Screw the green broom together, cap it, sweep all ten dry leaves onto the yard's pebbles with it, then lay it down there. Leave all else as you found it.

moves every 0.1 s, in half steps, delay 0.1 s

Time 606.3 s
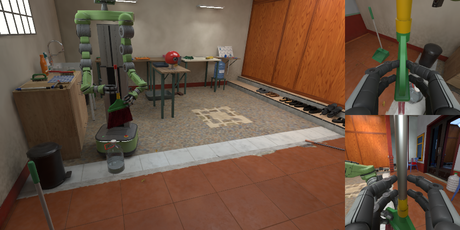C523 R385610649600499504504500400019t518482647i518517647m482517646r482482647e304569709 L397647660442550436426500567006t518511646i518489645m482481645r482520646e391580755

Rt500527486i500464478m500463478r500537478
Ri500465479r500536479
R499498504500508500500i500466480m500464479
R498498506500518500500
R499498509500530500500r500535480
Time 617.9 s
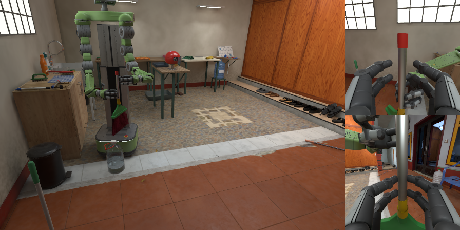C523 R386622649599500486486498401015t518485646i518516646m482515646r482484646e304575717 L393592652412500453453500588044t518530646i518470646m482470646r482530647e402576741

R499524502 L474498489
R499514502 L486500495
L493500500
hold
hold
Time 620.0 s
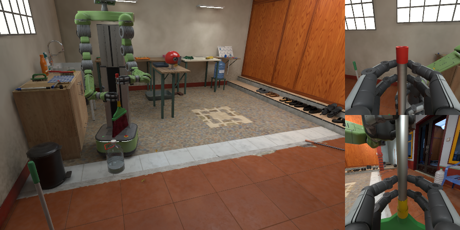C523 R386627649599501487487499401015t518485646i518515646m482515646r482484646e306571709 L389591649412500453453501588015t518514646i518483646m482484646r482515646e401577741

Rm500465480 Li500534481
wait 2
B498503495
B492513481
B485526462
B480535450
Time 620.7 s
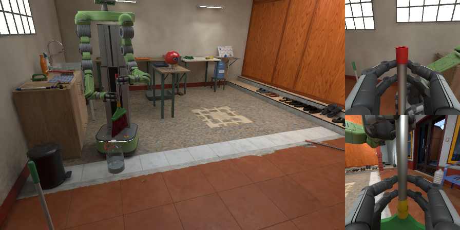C523 R385627649599501485485499401015t518485646i518515646m482515646r482484646e307571711 L387591649411500455455501589013t518513646i518484645m482485646r482514646e402577741

B480536449
B484528460
R500498500 B492515478
hold
hold
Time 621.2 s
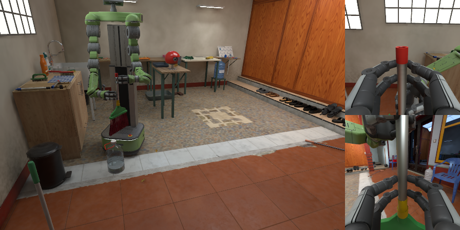C523 R383627654596502471471498404015t518485646i518516646m482515646r482484646e313571725 L386591654405499468468501595013t519513646i518484645m482485646r482514646e411577741

hold
hold
hold
hold
hold
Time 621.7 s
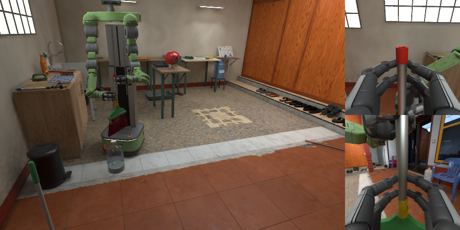C523 R381627652596501471471499404015t518485646i518515646m482515646r482484646e312572725 L383591652405500468468501595013t518513646i518484645m482485646r482514646e411577741

hold
hold
hold
Rt500515493i500477489m500478490r500523489
Rt500503499i500496499m500496499r500504499
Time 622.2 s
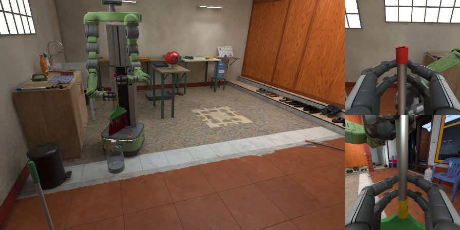C523 R381627652596501471471499404015t518485646i518515646m482515646r482484646e313571724 L384591652405500468468500595013t519513646i518484645m482485646r482514646e411577741

Rt500499500i500501500m500501500r500499500
R500498503t500499500i500501500m500501500r500499500
Rt500499500i500501500m500501500r500499500
Rt500498500i500502500m500502500r500498500
Rt500495500i500505500m500506500r500495500
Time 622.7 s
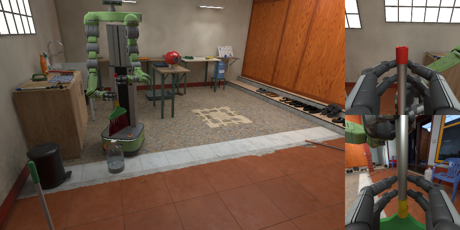C523 R382627653596501471471499404020t518482646i518518646m482517646r482481647e313571724 L384591652405500468468501595013t518513646i518484645m482485646r482514646e411577741

Rt500495500i500505500
hold
hold
R497498505
R491498506
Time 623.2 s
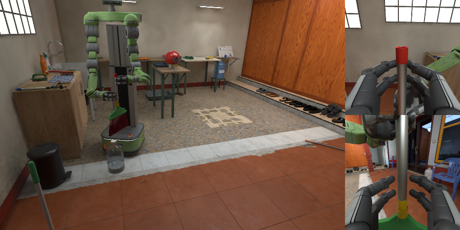C523 R382627653596501471471499404030t518477646i518523646m482523646r482476647e313571724 L384591652405500468468501595013t518513646i518484645m482485646r482514646e411577741

R480498508500498500500t501497500i500503500m500503500r500498500
R465498512500494500500
R447494512500490500500r500498500
R432490513502484501500
R418484515504482505500 L499500502
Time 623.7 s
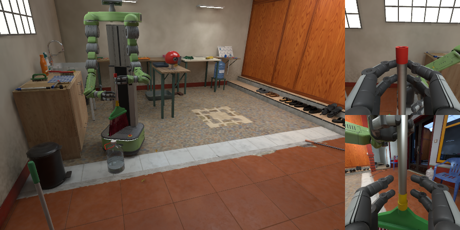C523 R375627654597501475475499403036t519474646i518526646m482526646r482475647e309572725 L384591652405500468468501595013t518513646i518484645m482485646r482514646e411577741

R404474517505486513500 L499506502
R393464522506492522500 L498514503500498500500
R385452523506502526500 L498524506500496500500
R383448527506508529500 L498536506500494500500
R383448527505510531500 L499548504500492500500
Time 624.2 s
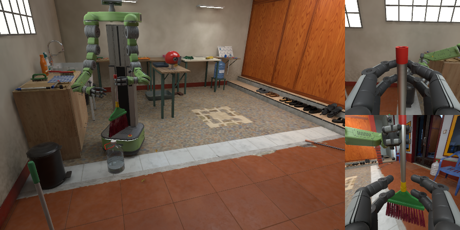C523 R350621658597516483483500402036t519474646i518526646m482526646r482474647e301574737 L384595652405500467467500595013t518513646i518484645m482485646r482514646e411577741

R384448525507508532500t500504500i500496500m500496500r500504500 L498554503500492500500
R386448529509506536500t500504499i500493498m500493498r500508498 L498556503500492500500
R387448537509504539500t499500500i500499500m500499500r500501500 L498556503500492500500
R390448544510502544500t500502500i500497500m500497500r500504499 L498556503500490500500
R391448550512500545500t500510497i500486496m500486496r500514495 L498556506501490498500
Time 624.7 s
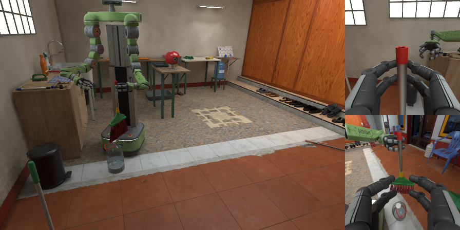C523 R320609666586545478475500403029t519477646i518522645m482522646r482479646e298572750 L384608652408499461461500592013t518513646i518484645m482485646r482514646e411579741

R392450551513498547500t500502501i500500501m500500501r500500501 L498556506501488498500
R392452551513500547500 L499556504501484498500
R391456552513502547500m500507502r500492503e490444503 L498558503500482500500e497506505
R390464554516508543500e494432508 L498556503500482500500e499506502
R390474557518514540500t500499500i500501500e498434513 L498556506501482498500e499504502
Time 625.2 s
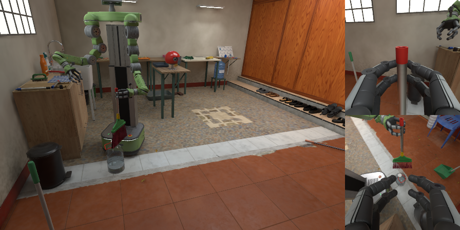C523 R292598678561577483473499404026t518479647i518521647m482521647r482480647e296563752 L383624653413499451451500587013t518513646i518484645m482485646r482514646e411580741

R388482560518522537500e498454513 L498554506501484498500e500504497
R387490562519528536500e496478512 L499548504501484498500
R387496562517532534500e494496508 L498538503500486500500e501502491
R387498562518534533500e491498506 L498526503
R387496564517536532500 L499514502500496500500
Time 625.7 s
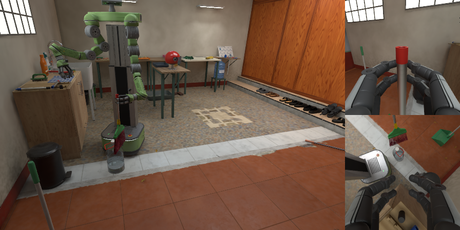C523 R262594693530594487454503411028t518478647i518522647m482522646r482478647e295553755 L383637653421500439439500579013t518513646i518484645m482485646r482514646e411581740

R389498568516538526500
R394498572514540522500
R398500580514542515500
R401500584510544510500e470490503 L500498503
R404500586509546509500e465486504
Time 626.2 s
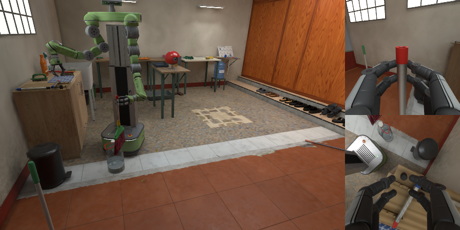C523 R234594711507600494426501432028t518478647i518522647m482522646r482478647e290554756 L383639653422500438438500578013t518513646i518484645m482485646r482514646e411581739

R408498584507544507500
R416498575508540506500
R430498563507534505500
R451500544504524505500
R472500529502514504500
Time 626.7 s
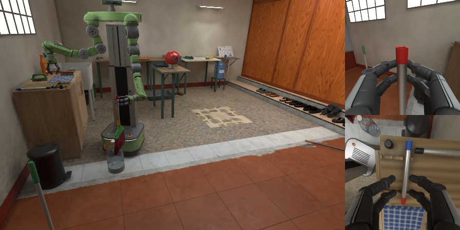C523 R211594730502600499407502463028t518478647i518522647m482522646r482478647e280551757 L383639653422500438438500578013t518513646i518484645m482485646r482514646e412581738

hold
hold
R502498501
hold
hold
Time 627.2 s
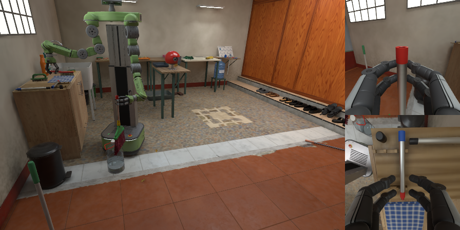C523 R207594734500600500405500469028t518478647i518522647m482522646r482478647e278551758 L383639653422500438438500578013t518513646i518484645m482485646r482514646e412581738

hold
R503500502 L502498501
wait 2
R502498501
L502496501
Le508480481
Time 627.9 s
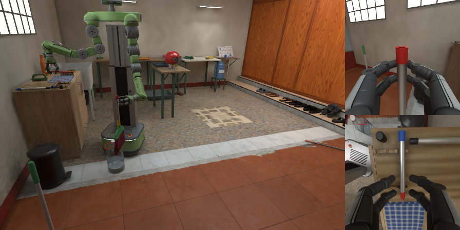C523 R208595734500600500405500469028t518478647i518522647m482522646r482478647e278551758 L383639653422500438438500578013t518513646i518484645m482485646r482514646e412581738

R499508504 L502498501
R500518507
R500542514
R497556518500502500500
R495570521
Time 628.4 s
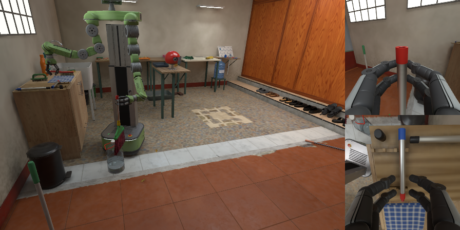C523 R207599735501600500405500469028t518478647i518522647m482522646r482478647e279552758 L383639653422500438438500578013t518513646i518484645m482485646r482514646e413578735

R494572523500502503500
R494566518
R498554513
R500540507
R502530504
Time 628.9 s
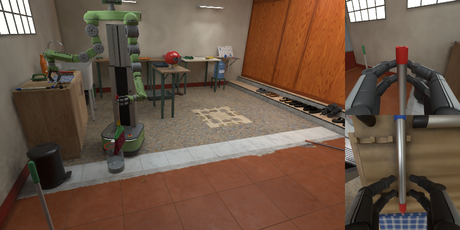C523 R206616739500600500405500470028t518478647i518522647m482522646r482478647e280560760 L383639653422500438438500578013t518513646i518484645m482485646r482514646e413578735

R502520501
R502512501
R502504501
hold
R502500501
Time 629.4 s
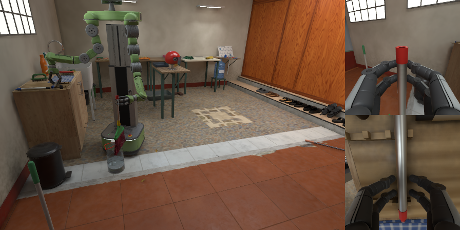C523 R206621739500600500405500470028t518478647i518522647m482522646r482478647e280561760 L383639653422500438438500578013t518513646i518484645m482485646r482514646e413578735

Rt500502500i500498500m500499500r500502500
Rt500506500i500495500m500495500r500506500
Ri500495500
R500498503t500506500i500495500m500495500r500506500
Rt500501500i500495500m500495500r500506500
Rt500508497i500488496m500489496r500512495
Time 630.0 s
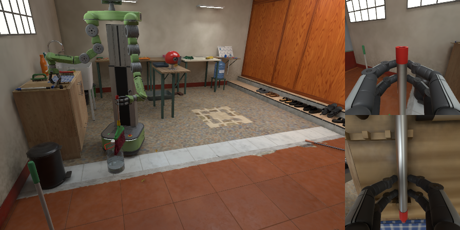C523 R206621739500600500405500470019t518483647i518518647m482518647r482483647e280561760 L383639653422500438438500578013t518513646i518484645m482485646r482514646e413578735

Rt500518491i500474487m500475488r500526487
Rt500527485i500464478m500464478r500537477
Rm500464479
Ri500464479
Lt500476487i500535480
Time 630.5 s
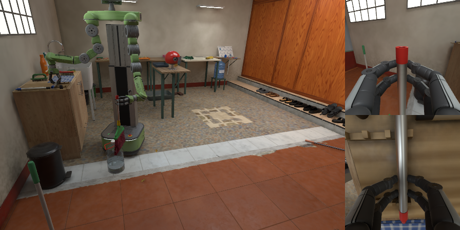C523 R206621739500600500405500470014t518485646i518516646m482516646r482485646e280561760 L383639653422500438438500578013t518513646i518484645m482485646r482514646e413578735

Rt500525487
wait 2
R502492501
R502484501
R502470501
R502456501
R513448492496498495500
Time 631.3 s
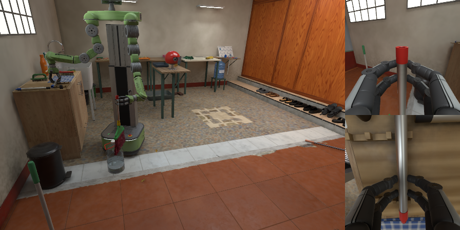C523 R206618739500600500405500470014t518485646i518516646m482516646r482485646e280561760 L383639653422500438438500578013t518513646i518484645m482485646r482514646e413578735

R530446482494494491500
R553450467489488485500
R574458452486484478500
R590466439483482473500
R598470432479480470500
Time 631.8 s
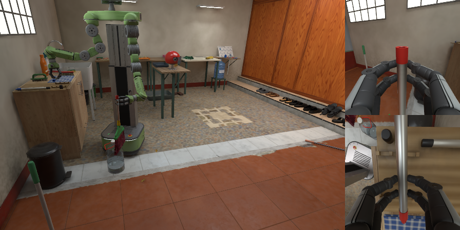C523 R216606732509599494407506463014t518485646i518516646m482516646r482485646e283554759 L383639653422500438438500578013t518513646i518484645m482485646r482514646e413578735

R602470430478478469500e522470496
R603470431479478468500e518476496
R603472431479478468500e516478494 Le498500503
R602472430479478468500e515482493
R602472430479478468500e511488491
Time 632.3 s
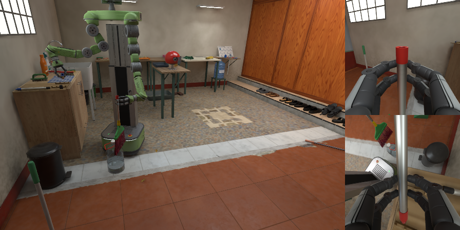C523 R242598714535592482419520445014t518485646i518516646m482516646r482485646e289547759 L383639653422500438438500578013t518513646i518484645m482485646r482514646e413578735

R602472430479478468500e510492490
R607476434481478469500e511500491
R609480438479480470500e515506493
R612486443479480470500e520512497
R618492449481482472500
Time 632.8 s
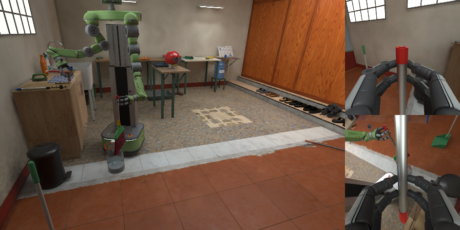C523 R269592696561576477438528427014t518485646i518516646m482516646r482485646e293546757 L383639653422500438438500578013t518513646i518484645m482485646r482514646e413578735

R620496453481482474500
R620498456481482474500
R623500455481482474500
R623500455483484473500e516534499
R622500457481484474500e512536494 Le498500503
